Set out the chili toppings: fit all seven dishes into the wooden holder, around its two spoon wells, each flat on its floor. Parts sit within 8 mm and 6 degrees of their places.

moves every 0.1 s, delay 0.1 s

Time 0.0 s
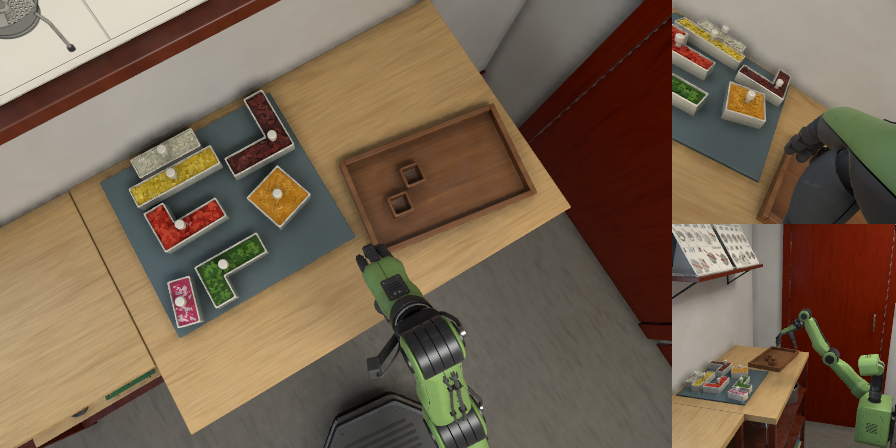C579 R518718263500600500461500592096t515488623i521606624m504606625r487607622e551729205

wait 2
Ri501500500r500489501
Ri502500500m501500500r500458494
Ri502500500m502500500r502437467
Rm502500500r503449447
Rr502478457
Rr501496479
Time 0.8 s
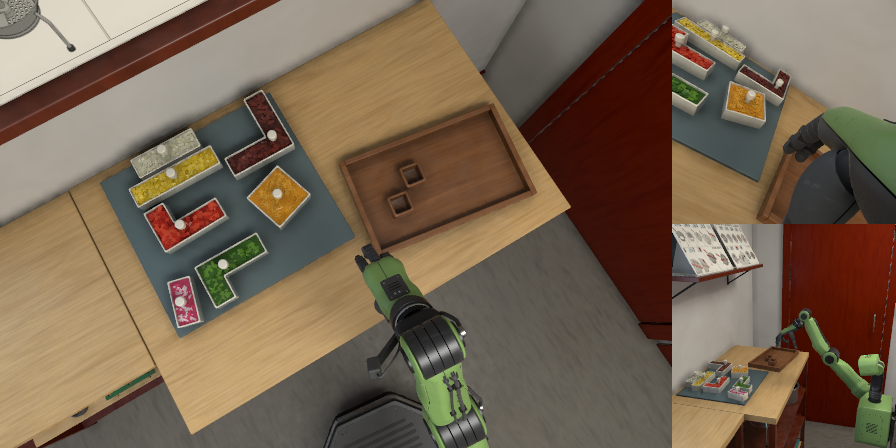C579 R518718263500600500461500592096t515488623i523605624m506606625r489543591e551729205

Rr500499493
Rr500500495
R500498500e500499500
R500495500e500495500
R500490500e500490500
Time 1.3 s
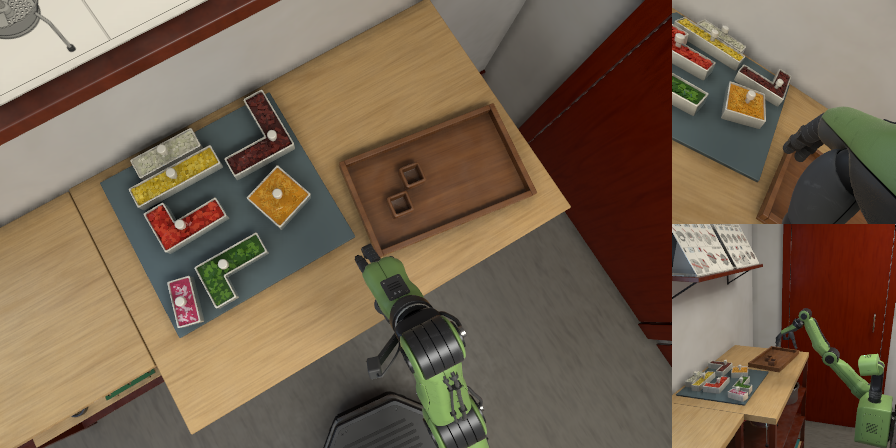C579 R518718263500600500461500592096t515488623i523606624m506606625r490540566e551728205

R500484500e500485500
R500479500e500479499
R500475500e503470493
R500472500e507460483
R500473500e505464487
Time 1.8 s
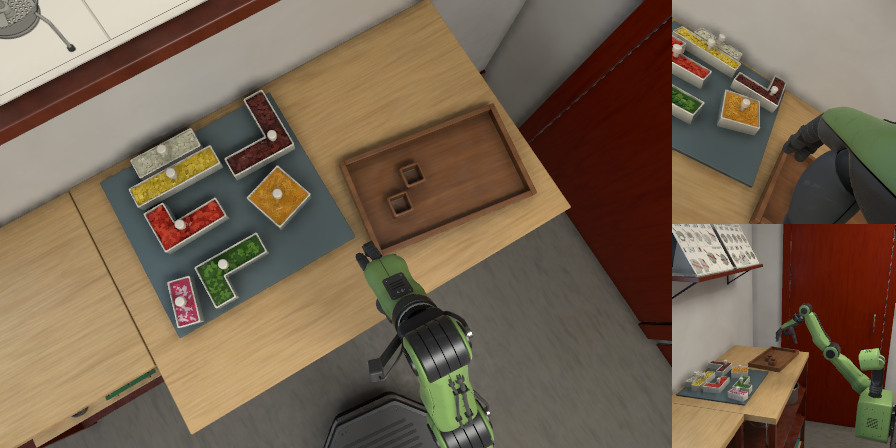C579 R518708263500600500461500592096t515488623i523606624m506606625r490540566e553714202

R499475500e501475498
R499477501e499478500
R499477501e500478500
R500476499e500478501
R500477500e499479502
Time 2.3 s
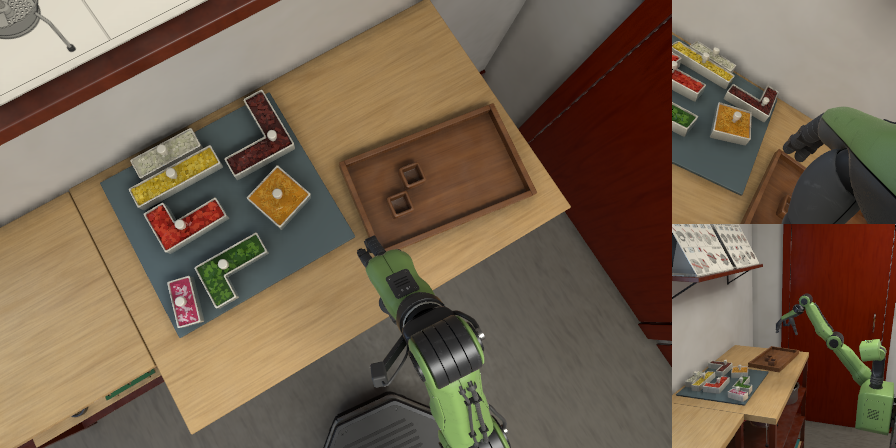C579 R518696263500600500461500592096t515488623i523606624m506606625r490540566e553703201

R499476501e501475497
R500476500e501475497
R500476499e500477500
R500477501e500477499
R499478501e499479501
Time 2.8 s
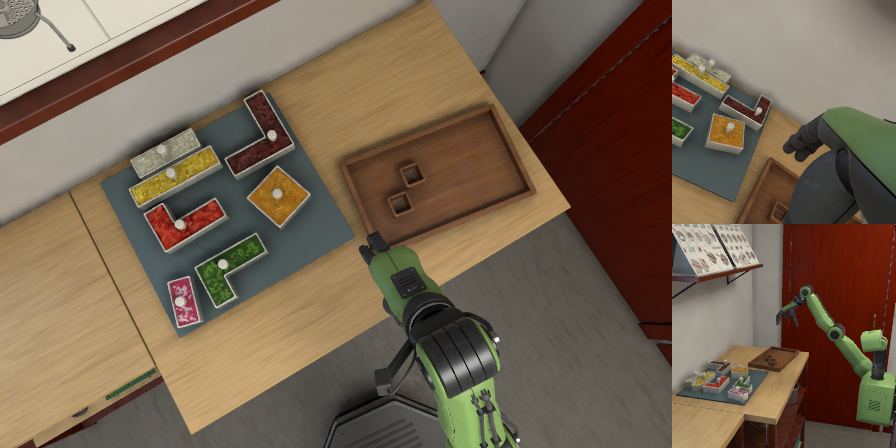C579 R518683263500600500461500592096t515488623i523606624m506606625r490540566e553690201

R500477500e499479501
R500476500e500477499
R500476500e501476499
R500477500e499479502
R499479500e497483506
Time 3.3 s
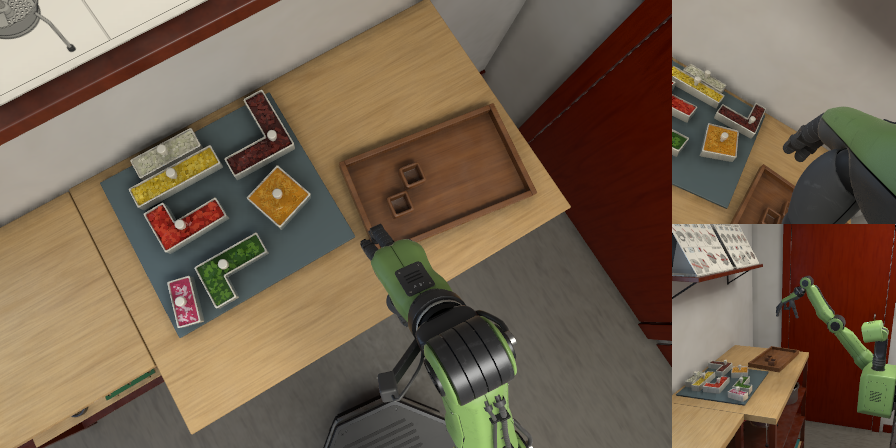C579 R518670263500600500461500592096t515488623i523606624m506606625r490540566e553676201

R499482500e495491511
R500486500e495496513
R500492500e497497507
R500497500e500497501
hold
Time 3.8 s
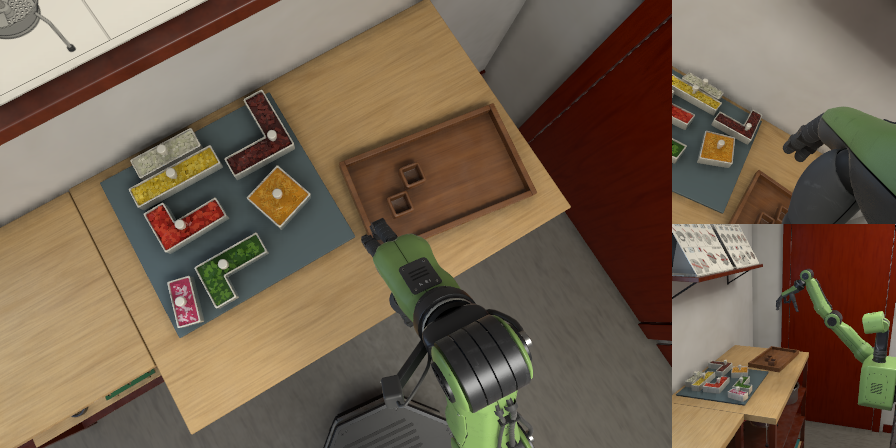C579 R518662263500600500461500592096t515488623i523606624m506606625r490540566e551673206

hold
hold
R500496500e500497500
R500492500e500492500
R500486500e500487500
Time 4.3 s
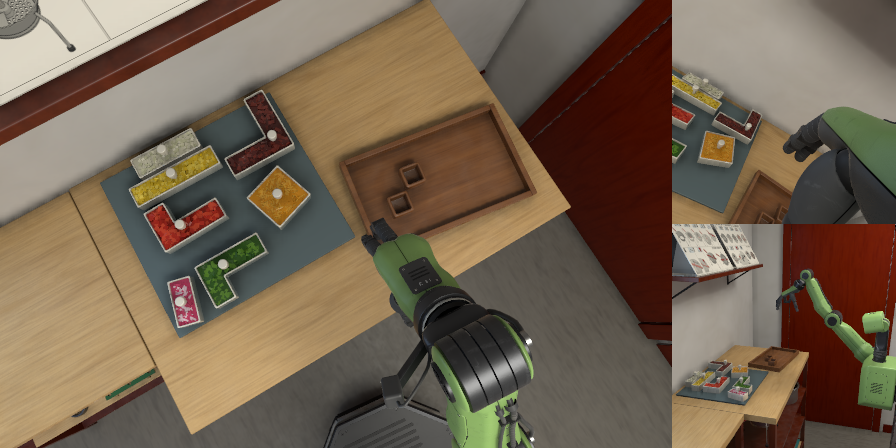C579 R518661263500600500461500592096t515488623i523606624m506606625r490540566e551671205

R500482500e500482500
R500477500e502474496
R500473500e505465488
R500472499e505464488
R500474499e503470493
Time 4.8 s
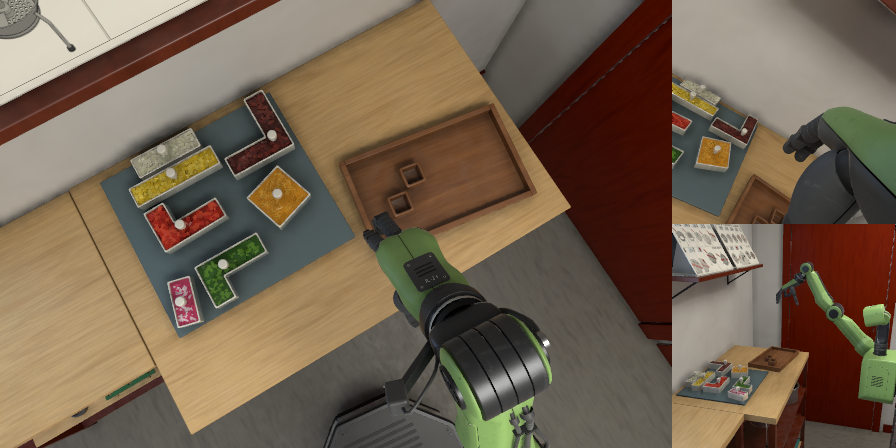C579 R518650263500600500461500592096t515488623i523606624m506606625r490540566e553656202

R499475501e502473496
R499477501e500476499
R500477500e500479501
R500477500e500479501
R500477500e500478501
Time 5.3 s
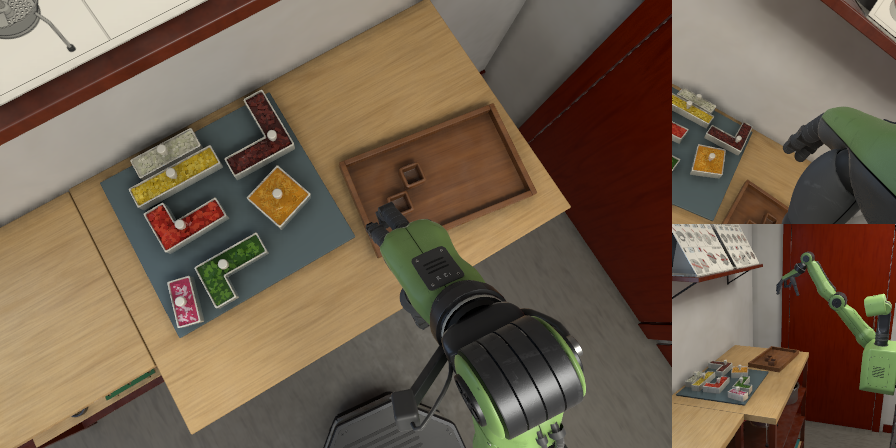C579 R518639263500600500461500592096t515488623i523606624m506606625r490540566e553646201

R500477500e500478500
R500476500e501474497
R500476500e501475498
R500475500e501476498
R499476500e500476499
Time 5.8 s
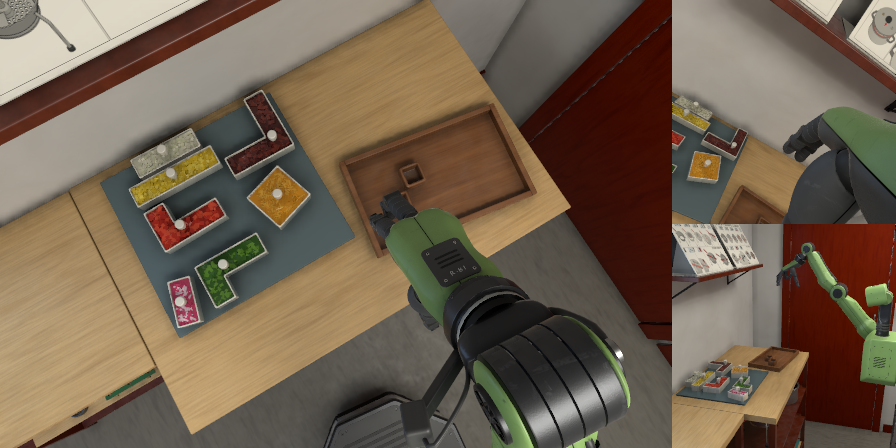C579 R518626263500600500461500592096t515488623i523606624m506606625r490540566e553633201

R499477500e500478500
R500477500e500478500
R500478500e499480502
R500477500e500479501
R500480500e497485506
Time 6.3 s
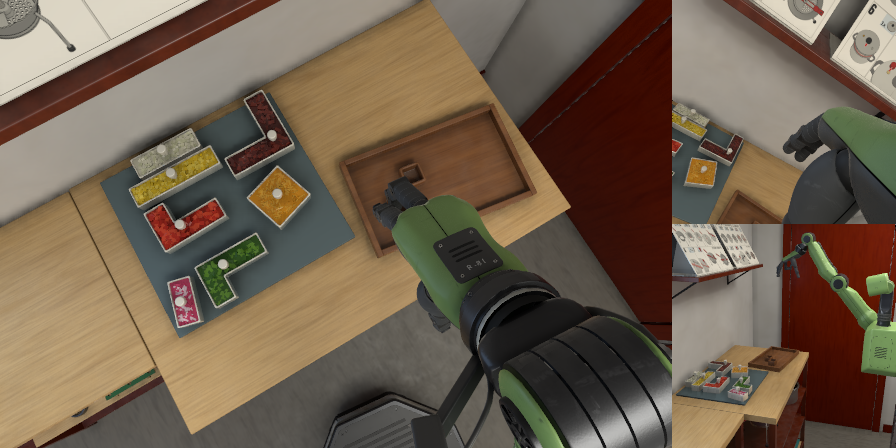C579 R518614263500600500461500592096t515488623i523606624m506606625r490540566e553621201

R500483500e494494513
R499489501e495498513
R500495501e498498505
Re500499500
hold
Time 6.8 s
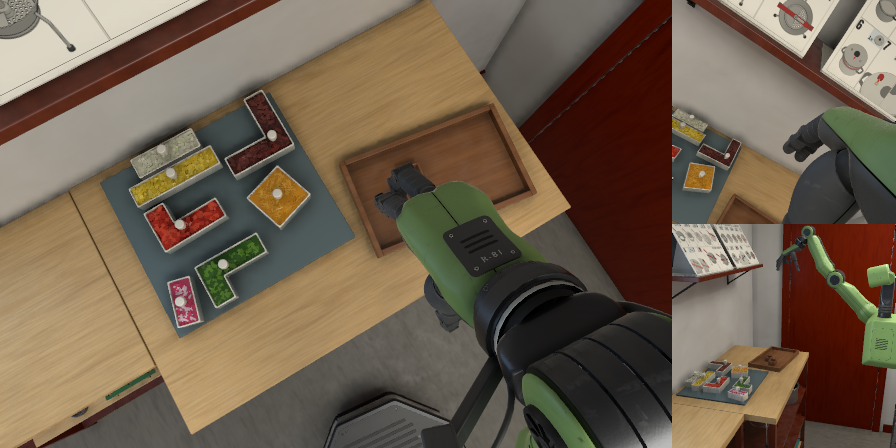C579 R518606263500600500461500592096t515488623i523606624m506606625r490540566e551617206

R500498499
hold
Rt500501500i501498501m500499500
R503505509501499500500t500509501i500488501m500491500
R509514522502497499500t500512501i500486501m500488500
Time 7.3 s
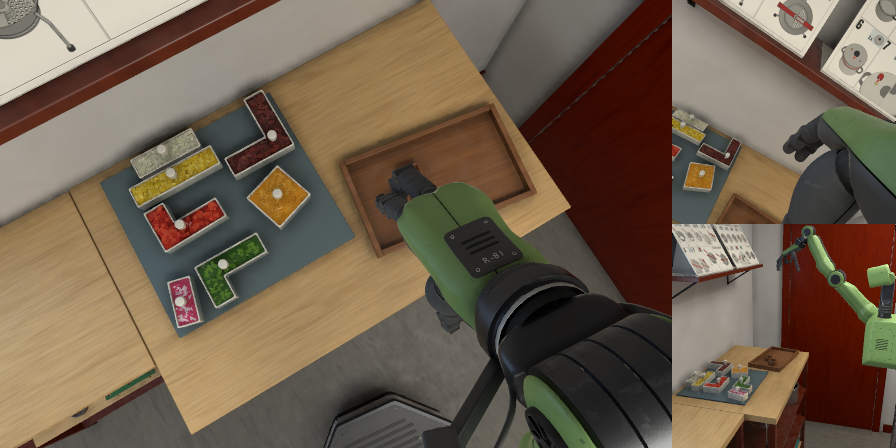C579 R518606263500600500461500592096t515488623i523605624m506606625r490540566e551616205

R516524535503496498500t500514501i500488500m500488500
R522531543504496497500t500511500i500490499m500488500
R526536543504496496500t500511500i500489500m500488500
R528538539504496495500t500513500i500488500m500488500
R530539534504497494500t500513500i500495500m500488500
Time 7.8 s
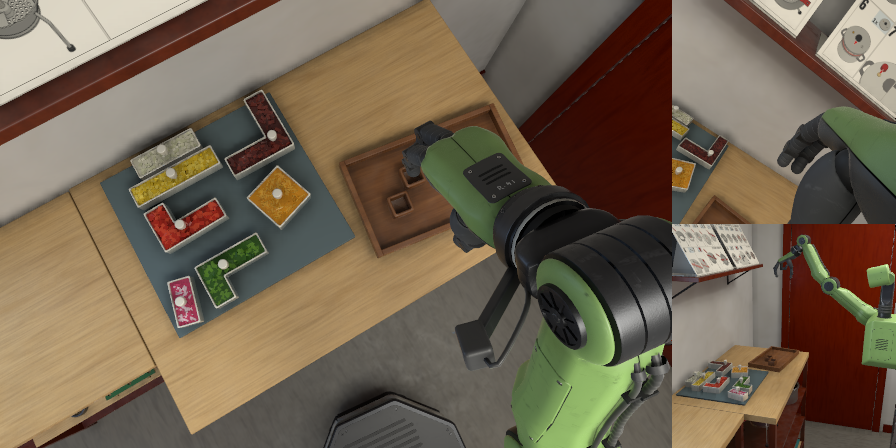C579 R527619281504600506455497589065t515506624i523585625m506587625r490540566e555629217

R532541530503497494500t500504500i500495500m500495500
R534543526504498493500t500502500i500496500m500495500
R536544523504499493500t500499500i500499500m500499500
R537546519504500492500t500508499i500497500m500495499r500500499
R537546514505501491500t500503500i500499500m500499500r500501500
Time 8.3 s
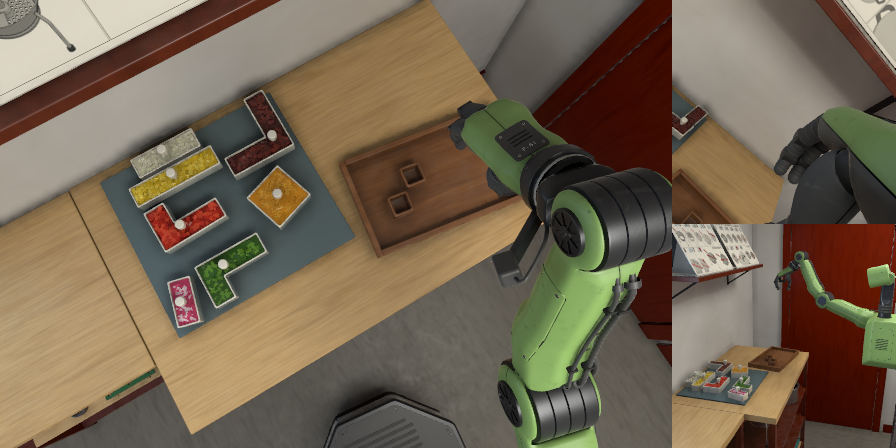C579 R547643297517598514451496587045t515516624i523576625m506576625r490540566e563658231

R538547509505501491500t500506499i500496499m500496499r500500499
R539548505504503490500t500499500i501500500m500501500r500500501
R540548501504504490500
R540548496504504490500i500501501
R539547492504505490500
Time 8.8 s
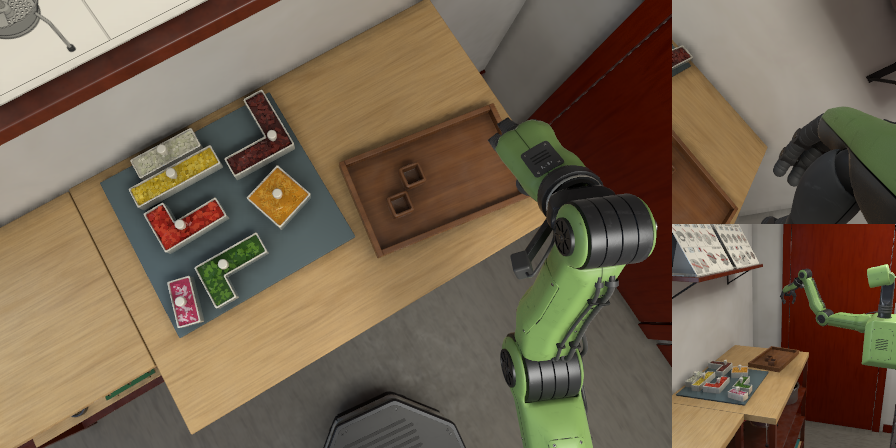C579 R565666301532593521453496588039t515521624i524574625m506574625r490540566e572681234

R538547489505505490500
R537547487505506490500
R537547484504506490500
R538546481504506489500
R537545479504506489500
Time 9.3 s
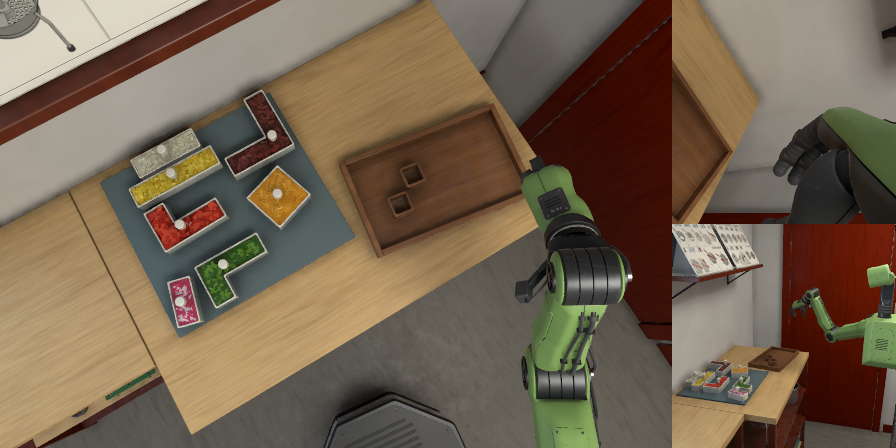C579 R586690295550583525461496592040t515520624i524574626m506575625r490540566e590709226

R536545477504506490500
R536544475503506490500
R535541474503505490500
R533539474502504491500
R527533476501502492500
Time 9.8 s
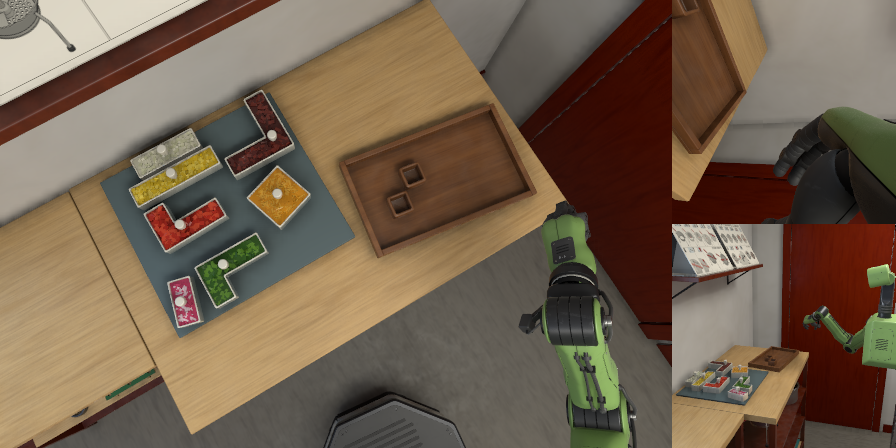C579 R607715281569568524470496595040t515520624i524574626m506575625r490540566e621727202

R521526480501501494500
R512516488500501496500
R504506495
R500501500
hold
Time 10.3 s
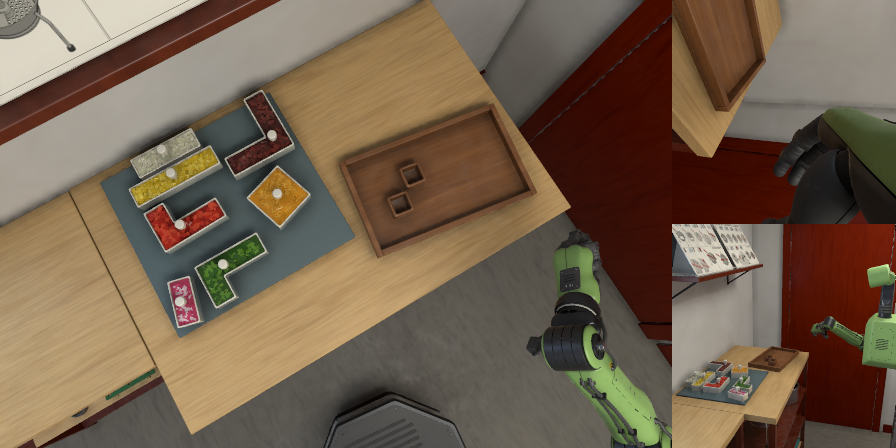C579 R615724274575562524472497596040t515520624i524574626m506575625r490540566e632726193

hold
B505500500
B516500500
B525500500
B525500500
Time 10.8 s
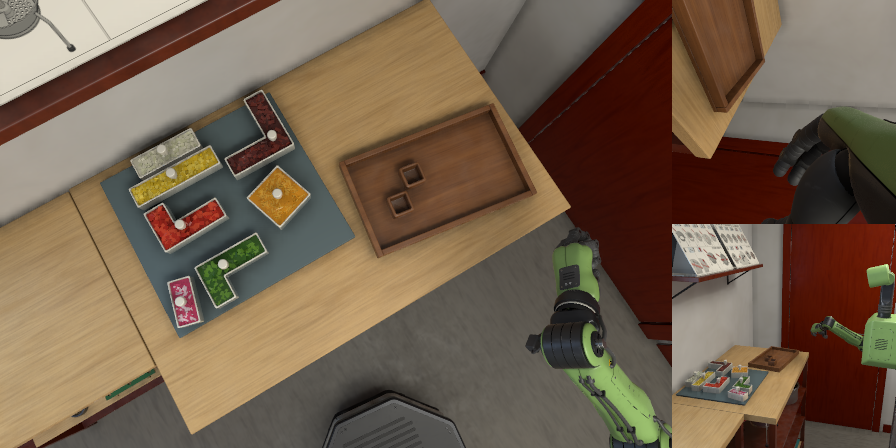C579 R614724277575562524472497596040t515520624i524574626m506575625r490540566e629726198

B514500501
B505500506
B504500515
B508500527
R496502503 B512500539
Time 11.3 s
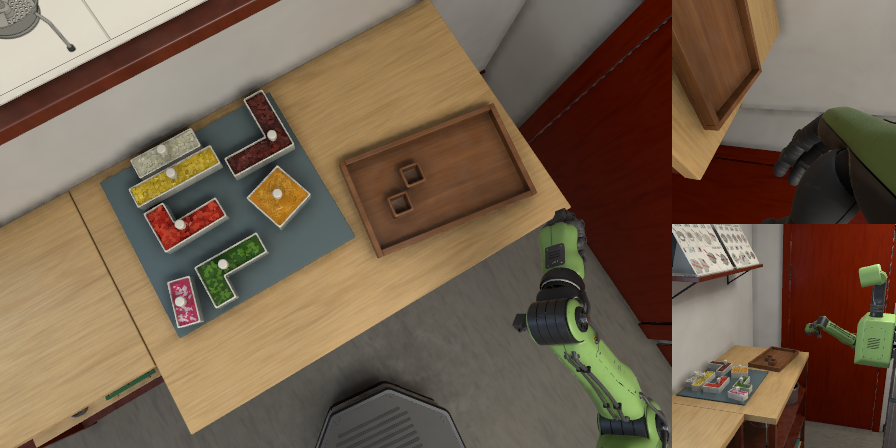C579 R609724284574562525470497595040t515520624i524574626m506575625r490540566e626726204

B515501550
R499500501500499500500 B518501559
R499498499 B521501566
B523502571
B524502577
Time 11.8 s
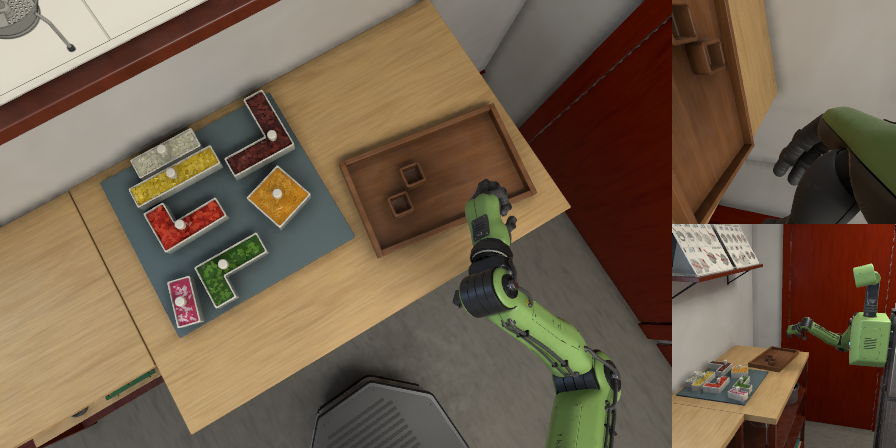C579 R573724301568562539452497588040t515520624i524574626m506575625r490540566e606726225

B525502580
B525502580
B525502580
B525502577
B524502573
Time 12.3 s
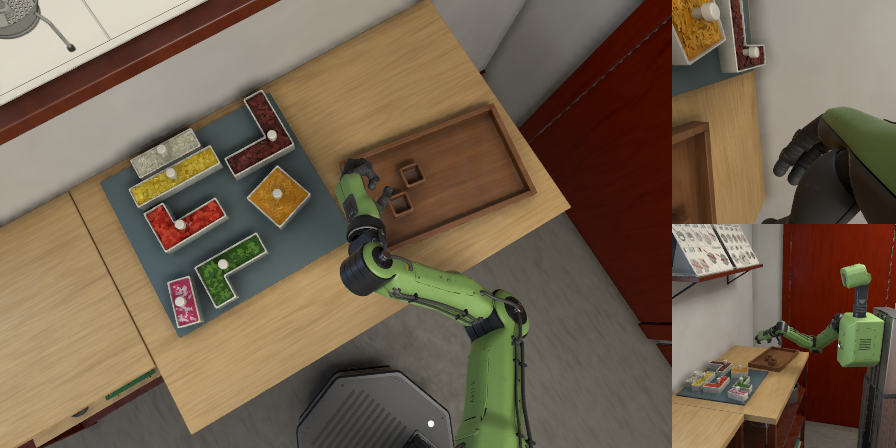C579 R513724313554562557429497570040t515520624i524574626m506575625r490540566e567726250

B522502568
B519501561
B516501552
R502499499 B514501543
R502500500500500500500 B510501533
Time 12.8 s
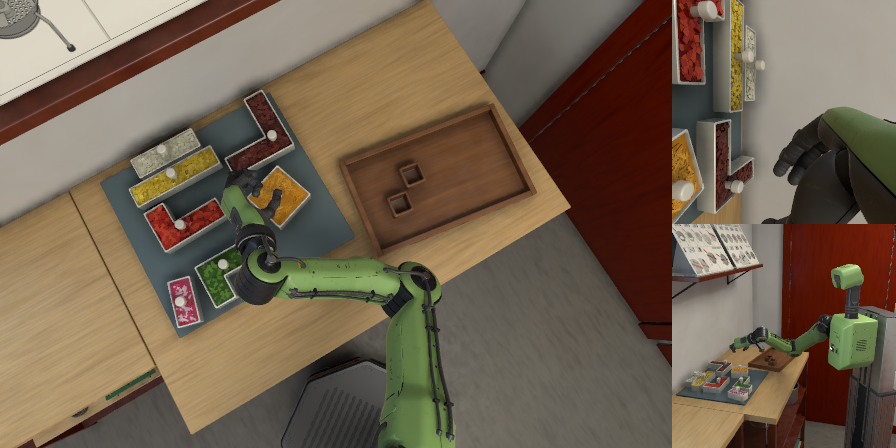C579 R460724309538562569413498550040t515520624i524574626m506575625r490540566e526726262

R501500500 B507501522
B503501511
R502499500
hold
hold
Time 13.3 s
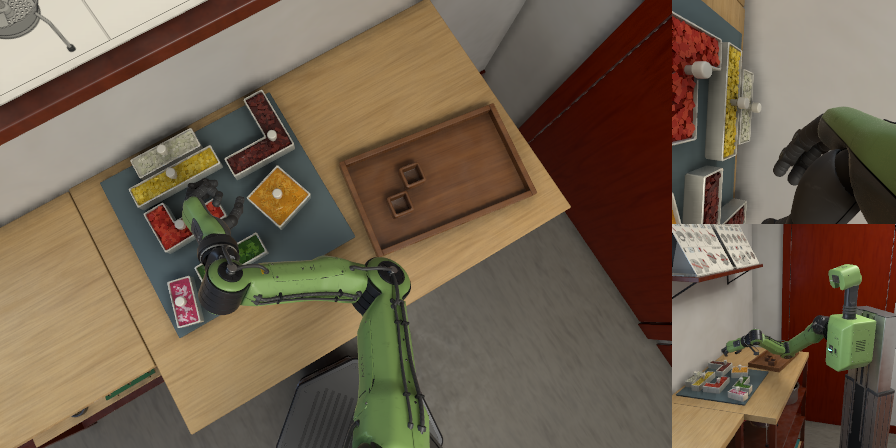C579 R450724307534562571411498545040t515520624i524574626m506575625r490540566e520726263

R500500500500500500500
hold
hold
R489505507499497500500
R476511515499494500500
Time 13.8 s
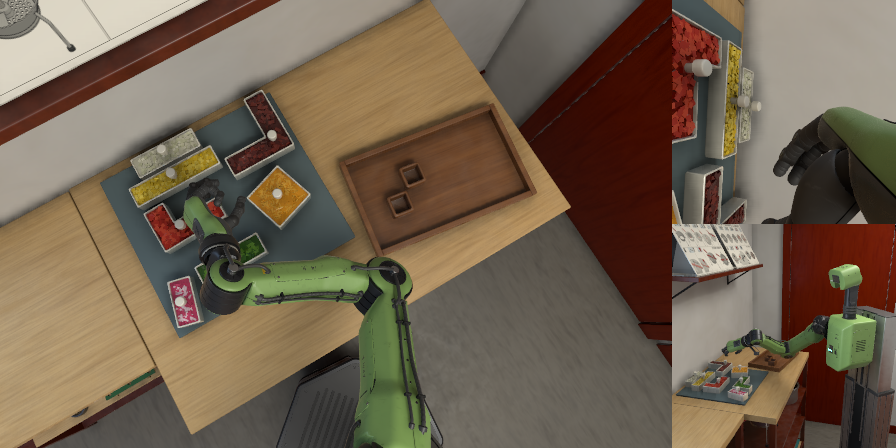C579 R450724307534562571411498545040t515520624i524574626m506575625r490540566e521726263

R466516520499491499500
R461519522499490499500
R458521522499490500500
R457521521499490500500
R459521519500491500500
